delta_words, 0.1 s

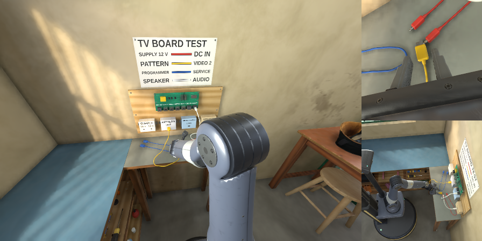R 2 547 538, 5 72 69, 100 0 -8, 36. Base. Head -8 32. Camera 1358, 0 53 85, 100 0 0

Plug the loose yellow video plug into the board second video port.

R right 1 down 9 away 9 tipaway 0 B500500500
